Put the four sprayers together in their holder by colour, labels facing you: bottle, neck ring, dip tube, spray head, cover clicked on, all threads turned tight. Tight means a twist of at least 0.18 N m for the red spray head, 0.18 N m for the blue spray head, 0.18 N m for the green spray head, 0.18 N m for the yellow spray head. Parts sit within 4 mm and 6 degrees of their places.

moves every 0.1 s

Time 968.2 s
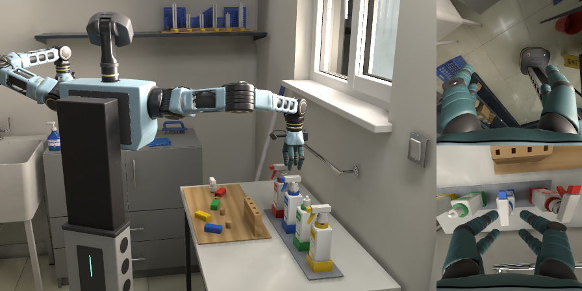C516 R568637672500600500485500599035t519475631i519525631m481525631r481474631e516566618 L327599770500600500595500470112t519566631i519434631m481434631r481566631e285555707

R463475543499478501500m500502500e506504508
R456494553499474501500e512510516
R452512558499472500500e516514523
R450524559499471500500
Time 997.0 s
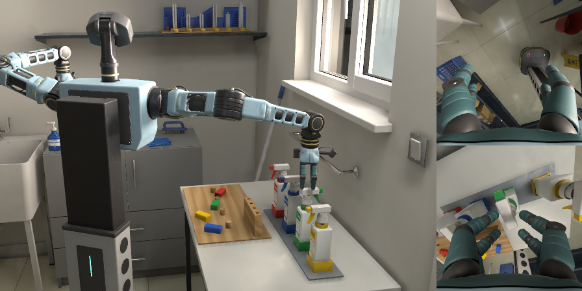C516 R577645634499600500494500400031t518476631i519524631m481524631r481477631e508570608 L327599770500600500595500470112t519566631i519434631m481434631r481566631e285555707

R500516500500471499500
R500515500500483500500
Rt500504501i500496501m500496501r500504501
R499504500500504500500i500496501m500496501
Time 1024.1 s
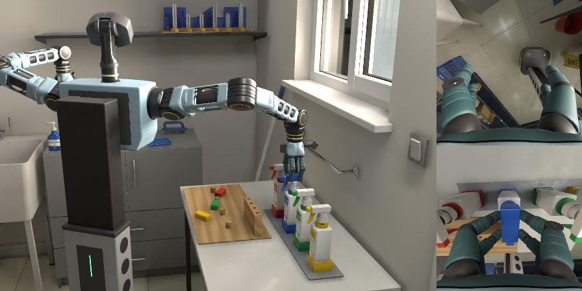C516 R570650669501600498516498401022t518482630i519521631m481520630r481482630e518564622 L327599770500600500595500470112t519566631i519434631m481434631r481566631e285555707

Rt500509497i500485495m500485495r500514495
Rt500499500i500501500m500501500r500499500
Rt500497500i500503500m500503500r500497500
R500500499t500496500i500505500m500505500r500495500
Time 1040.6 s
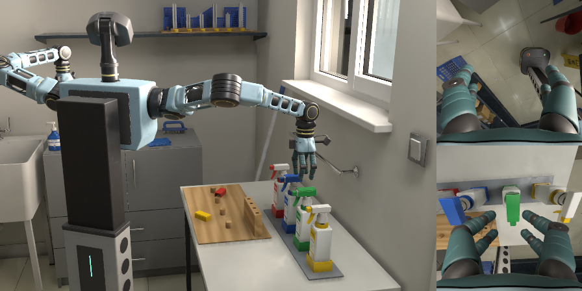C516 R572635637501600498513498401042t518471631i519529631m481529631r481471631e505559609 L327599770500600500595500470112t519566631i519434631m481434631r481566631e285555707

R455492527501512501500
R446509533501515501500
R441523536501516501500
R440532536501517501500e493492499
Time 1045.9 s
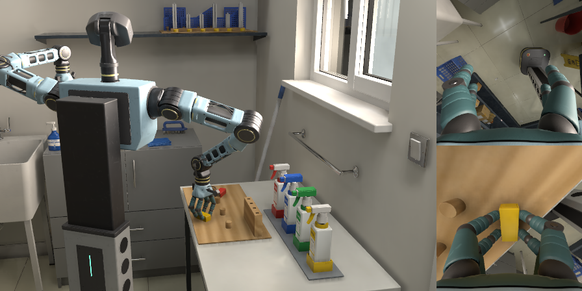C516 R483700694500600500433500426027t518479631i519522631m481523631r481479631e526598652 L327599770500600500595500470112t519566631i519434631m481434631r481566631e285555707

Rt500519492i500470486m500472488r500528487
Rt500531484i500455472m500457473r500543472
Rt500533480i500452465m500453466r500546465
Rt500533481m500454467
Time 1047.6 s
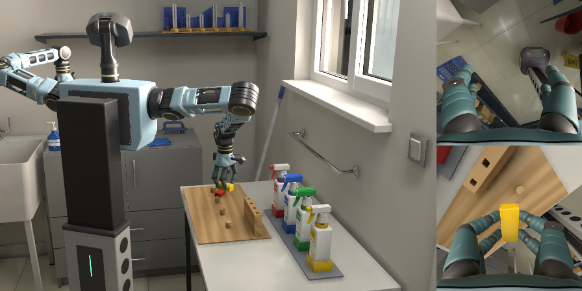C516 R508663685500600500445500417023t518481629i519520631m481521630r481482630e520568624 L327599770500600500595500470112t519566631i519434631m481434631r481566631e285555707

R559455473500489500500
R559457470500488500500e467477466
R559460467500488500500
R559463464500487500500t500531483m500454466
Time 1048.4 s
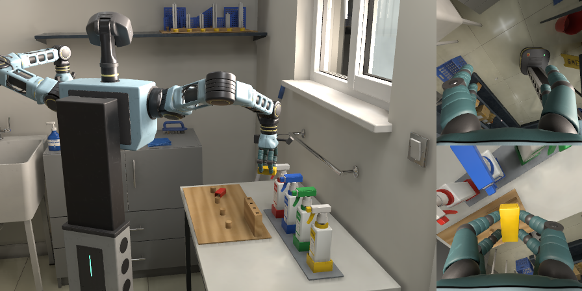C516 R547639660499600500471499404023t518481629i519520631m481521630r481482630e501557606 L327599770500600500595500470112t519566631i519434631m481434631r481566631e285555707

R552483445500486499500e493503493
R550487441500486499500e496505495
R547492438499486499500e499508496
R544496436499486499500
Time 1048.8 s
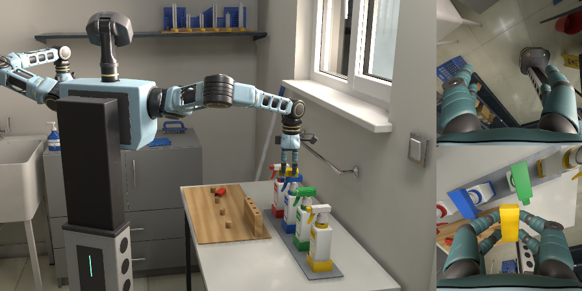C516 R564635640499600500487500401023t518481629i519520631m481521630r481482630e500559604 L327599770500600500595500470112t519566631i519434631m481434631r481566631e285555707

R541502434499486499500
R538506432499486499500
R534510431499486499500
R530513433499487499500
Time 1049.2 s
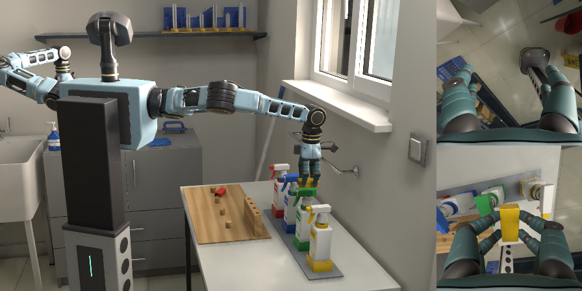C516 R576637617499600501504501400023t518481629i519520631m481521630r481482630e502564604 L327599770500600500595500470112t519566631i519434631m481434631r481566631e285555707

R524513441499489499500
R518512452498491499500
R511509466498494499500
R507506477498496499500
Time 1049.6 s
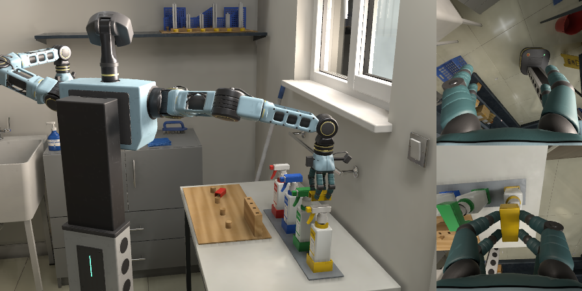C516 R582641601499600500513500401023t518481629i519520631m481521630r481482630e507570607 L327599770500600500595500470112t519566631i519434631m481434631r481566631e285555707

R504505488
R502505494
R500506498
hold
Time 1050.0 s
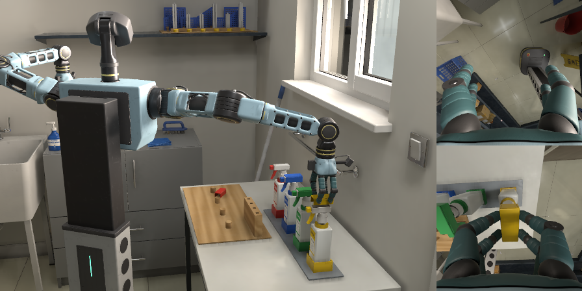C516 R583643599500600499515499401023t518481629i519520631m481521630r481482630e508571608 L327599770500600500595500470112t519566631i519434631m481434631r481566631e285555707

R499503500
hold
hold
Rt500531484m500453465r500545467
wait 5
R499499501
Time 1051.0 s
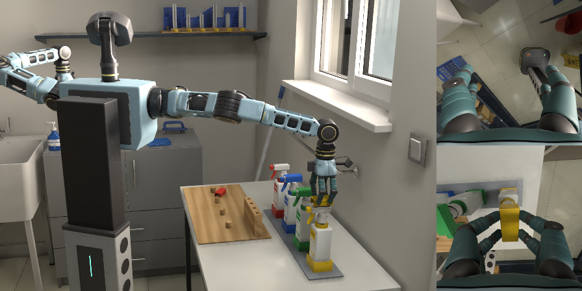C516 R583643599500600499514499401023t518481630i519520631m481521630r481482630e508572608 L327599770500600500595500470112t519566631i519434631m481434631r481566631e285555707

R499499502
hold
hold
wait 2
R499500501500498500500
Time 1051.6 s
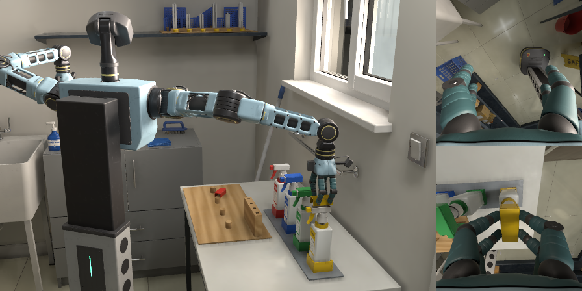C516 R582643600500600499514499401023t518481630i519520631m481521630r481482630e508571608 L327599770500600500595500470112t519566631i519434631m481434631r481566631e285555707

R499500502499497501500
hold
R499500501
hold
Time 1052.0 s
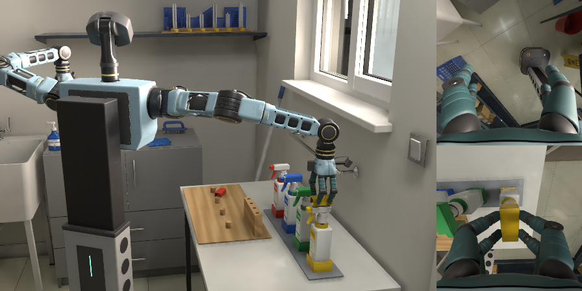C516 R582643600499600498517498401023t518481630i519520631m481521630r481482630e509571609 L327599770500600500595500470112t519566631i519434631m481434631r481566631e285555707

R499501500
R499503500
R499505500
R499506500
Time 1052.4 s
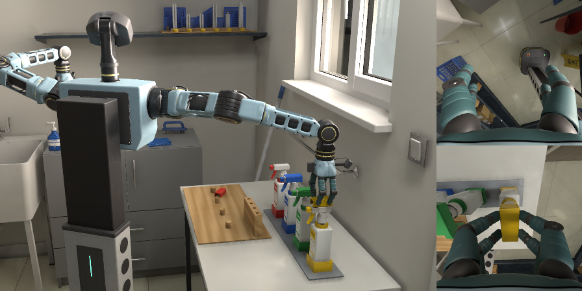C516 R582645600499600498517498401023t518481630i519520631m481521630r481482630e509572609 L327599770500600500595500470112t519566631i519434631m481434631r481566631e285555707

R499507500
R499507500e500507499
R500506500
R499506499
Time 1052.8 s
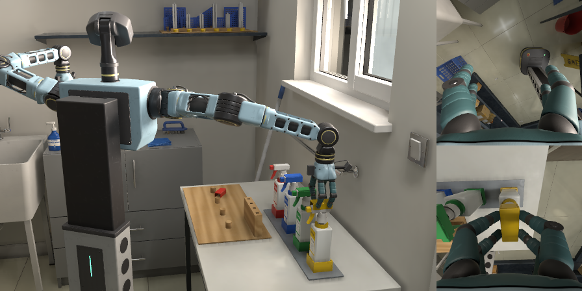C516 R582647600499600498517498401023t518481630i519520631m481521630r481482630e509574609 L327599770500600500595500470112t519566631i519434631m481434631r481566631e285555707

R499506499
R499507500
R500506500
R500506500t501530485i500453464m500453464
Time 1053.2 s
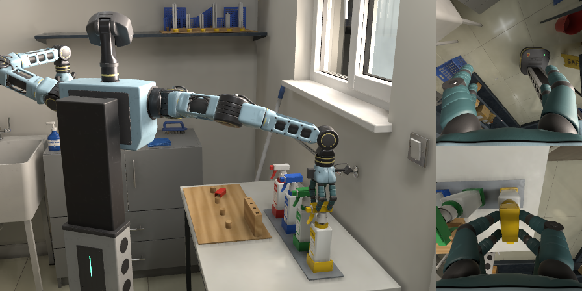C516 R582650600499600498517498401023t518481630i519520631m481521630r481482630e509575609 L327599770500600500595500470112t519566631i519434631m481434631r481566631e285555707

R500506500
R499507501
R500509501
R501511500
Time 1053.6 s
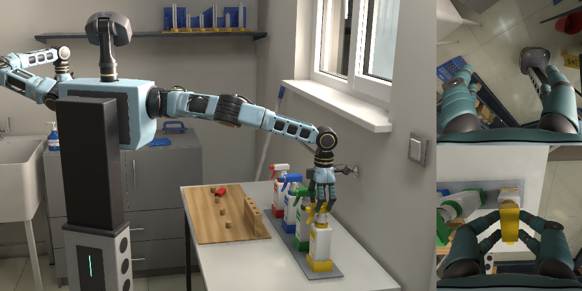C516 R582650600500600498517498401023t519481630i519520630m481520630r481482630e510575609 L326599770500600500595500470112t519566631i519434631m481434631r481566631e285555707

R502512500
Rt499532482i500453466m500454467r500545466
hold
hold
R502506500
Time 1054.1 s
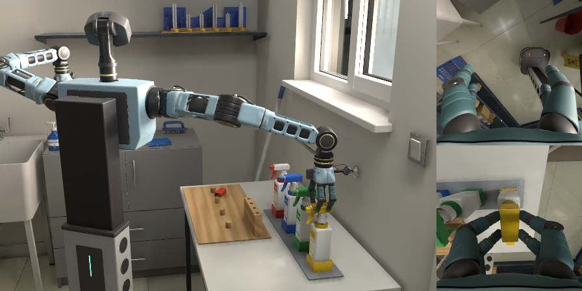C516 R582650600500600498517498401022t518481629i519520630m481521630r481482630e510576610 L326600770500600500595500470112t519566631i519434631m481434631r481566631e285555707

R501501500
R501499500
R501497500
hold
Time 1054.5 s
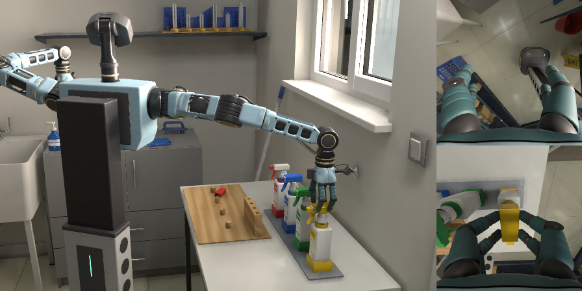C516 R583650600499600498517498401023t518481630i519520630m481521630r481482630e510575609 L327599770500600500595500470112t519566631i519434631m481434631r481566631e285555707

R499497501
R498497501
hold
hold
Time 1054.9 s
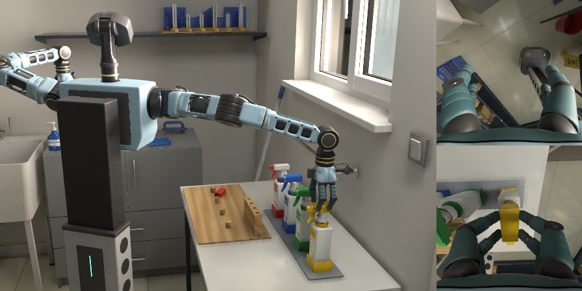C516 R583649600499600498517498401023t518481630i519520630m481521630r481482630e510575609 L327599770500600500595500470112t519566631i519434631m481434631r481566631e285555707

hold
R499500500
R499502500t501525487i500461477m500462478r500537477
Rt500509497i500485495m500486495r500514495
Rt500499500i500501500m500501500r500499500
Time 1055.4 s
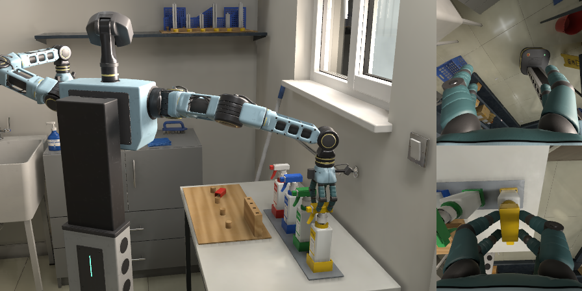C516 R583650600499600498517498401024t518480630i519521631m481521630r481481630e510575609 L327599770500600500595500470112t519566631i519434631m481434631r481566631e285555707

Rt499497500i500503500m500503500r500497500
Rt500496500i500504500m500504500r500496500
hold
hold
Rt500498500r500497500
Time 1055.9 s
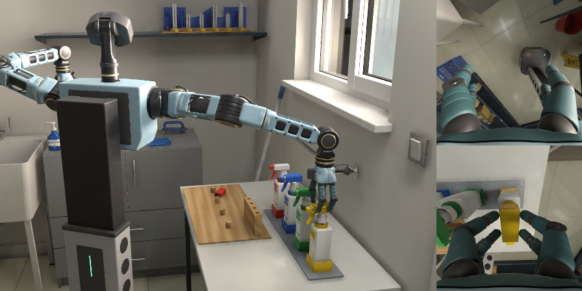C516 R583650600499600498517498401033t518476630i519525631m481526630r481477630e510575609 L327599770500600500595500470112t519566631i519434631m481434631r481566631e285555707

R499497500t500498501i500502500r500497500
R499488500t500498501m500501500r500497500
R498477501t500498501
R495466508500499500500
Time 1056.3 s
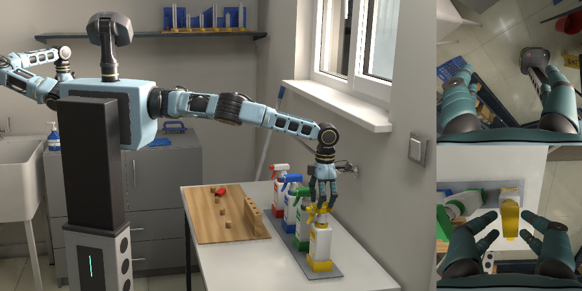C516 R583645600499600498517498401037t518474631i519527631m481526630r481474631e509573609 L327599770500600500595500470112t519566631i519434631m481434631r481566631e285555707

R489462517500497500500t500505500i500495500m500495500r500505500
R480468534500494500500t500511500i500489500m500489500r500511500
R472479549500491500500t500512500i500489500e478480485
R465492562501489500500t500511500i500489500m500489500r500511500
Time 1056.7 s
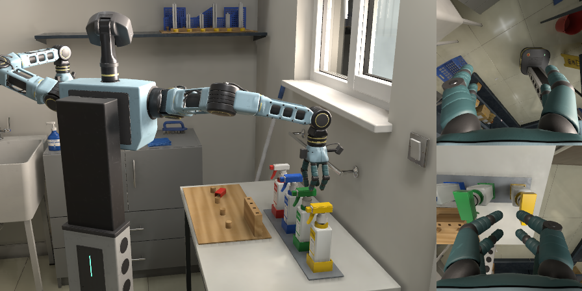C516 R576636612500600497524498403017t518484631i519518631m481517631r481483631e503565605 L327599770500600500595500470112t519566631i519434631m481434631r481566631e285555707

R462501568501488500500t500503499i500494499m500495499r500505499
R461506571501488501500t500514494i500478491m500479491r500521491
R461508571501487501500t500502500i500496500m500497500r500503500
R461509572501487501500t500510496i500485493m500485494r500515494e503497503
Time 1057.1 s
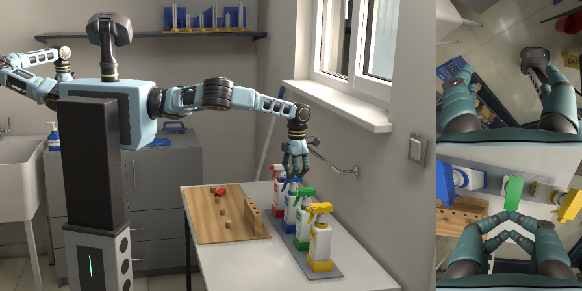C516 R564637636500600497538497408000t518492629i519506628m481507628r481493628e499561603 L327599770500600500595500470112t519566631i519434631m481434631r481566631e285555707

R460509571502487501500t500497503i500505504m500504504r500496504e507501505
R460509571502488501500t500502500i500496499m500497499r500503499e513504509
R460509571502488501500t500496502i500506502m500505502r500495502
R460509571501488501500t500498501i500504501m500503501r500497501
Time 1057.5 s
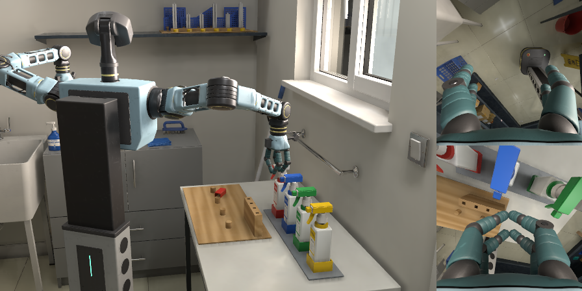C516 R551640660500600498551498414000t518491630i519507630m481508629r481492630e503561605 L327599770500600500595500470112t519566631i519434631m481434631r481566631e285555707

R461509571501487501500i500504502m500503502r500497502
R461510571501487501500
R461511571501487501500
R461516570501488501500
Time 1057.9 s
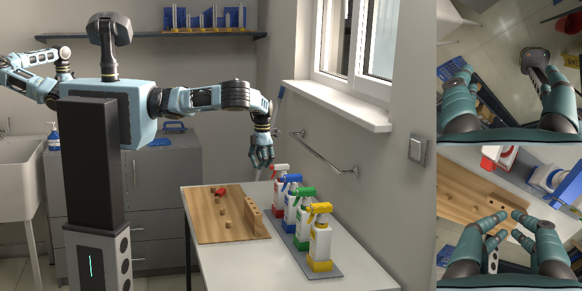C516 R539644684500600498563498423005t518489631i519511631m481511631r481490631e513564615 L327599770500600500595500470112t519566631i519434631m481434631r481566631e285555707

R462521568501488500500
R463529565502488500500
R465536562502489500500
R466541559501489500500
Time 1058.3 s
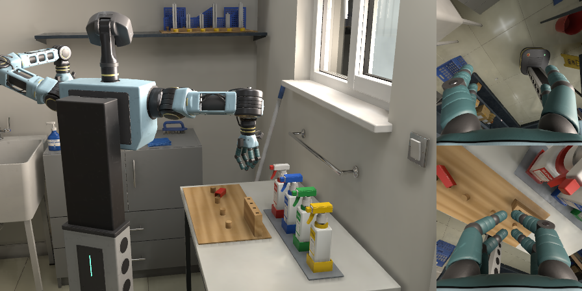C516 R527654707500600499573499432005t518489631i519511631m481511631r481490631e524574632 L327599770500600500595500470112t519566631i519434631m481434631r481566631e285555707

R468543558501490500500
R468544558501489500500
R468545558502490500500e501539563
R467545558501489500500
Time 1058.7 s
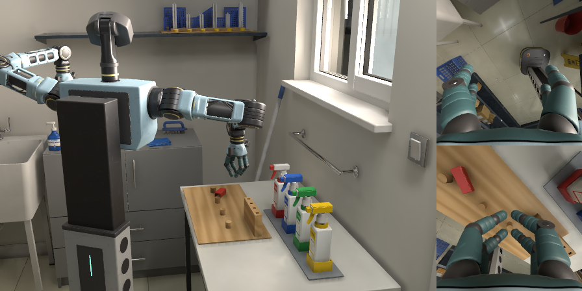C516 R516669727499600499581500441005t518489631i519511631m481511631r481490631e528588653 L327599770500600500595500470112t519566631i519434631m481434631r481566631e285555707

R468544558502489499500
R468544558501489499500
R468544557502490499500
R471540551501491499500
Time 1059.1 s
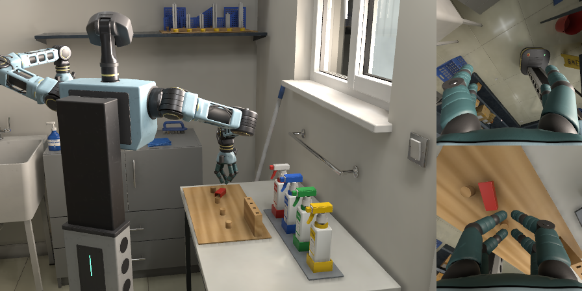C516 R506684747500600499588500452005t518489631i519511631m481511631r481490631e523600675 L327599770500600500595500470112t519566631i519434631m481434631r481566631e285555707

R476533543502492499500
R485522528
R492512515502497500500
R498505505
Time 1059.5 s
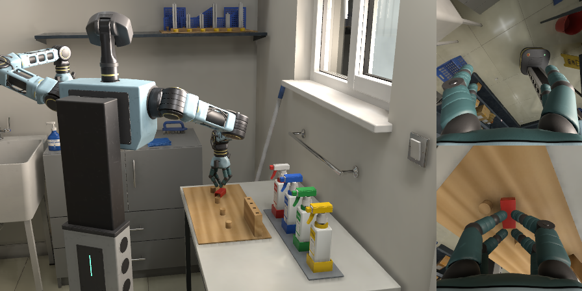C516 R500691757500600500590500457005t518489631i519511631m481511631r481490631e515607687 L327599770500600500595500470112t519566631i519434631m481434631r481566631e285555707

R500502501501499500500
hold
R501500500
hold
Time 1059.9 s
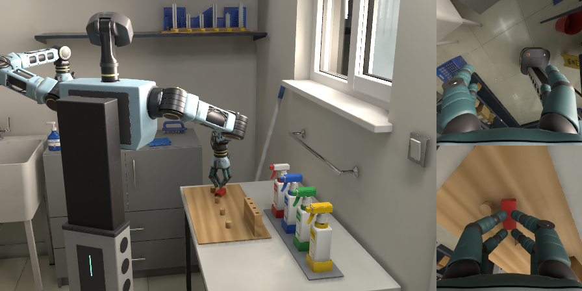C516 R500692757500600500591500458005t518489631i519511631m481511631r481490631e515607688 L327599770500600500595500470112t519566631i519434631m481434631r481566631e285555707

hold
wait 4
R501500498
hold
hold
